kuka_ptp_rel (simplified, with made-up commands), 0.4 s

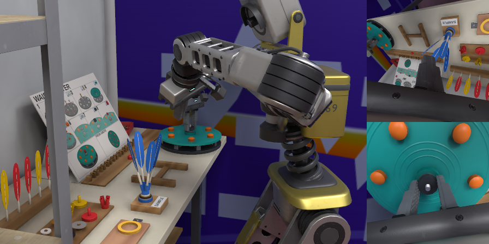R joints 91 119 -105 117 -97 78 -133, 205 -519 71, 0 0 -100, 74 67 0, 30. L joints 128 63 -105 132 -54 59 -164, 310 99 291, 6 -57 -82, 77 55 -33, 0. Torso joints 395. Base. Camera 416 1164 582, -10 -95 -28, -99 11 1

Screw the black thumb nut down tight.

R: PTP_REL {A1 -0.20, A2 0.10, A3 0.85, A4 0.17, A5 0.32, A6 0.67, A7 26.99}
R: GRIP(0.0)
L: PTP_REL {A1 0.36, A2 -0.10, A3 0.36, A4 -0.33, A5 0.59, A6 0.46, A7 0.00}
SET_torso({t1 -3.7})
